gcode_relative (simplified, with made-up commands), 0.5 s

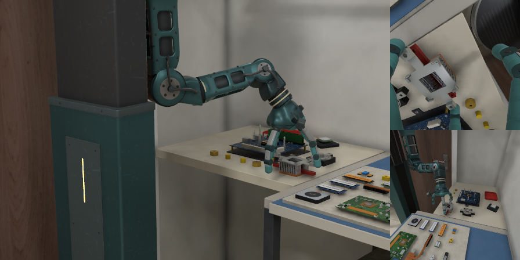R 352 -178 42, 1 0 -100, -45 89 -1, 140, tips 0 -84 152, 59 34 156, -71 41 152. Base. Camera -990 -1037 496, 73 64 -23, 66 -75 -1

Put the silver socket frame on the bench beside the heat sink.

G91 G1 X0.0 Y0.1 Z-0.9 A0.0 B0.0 C0.0 S145.9
M100 (thumb) -1.0 -13.5 -3.8
M100 (index) 3.1 1.8 -0.2
M100 (middle) -14.3 10.8 -4.5
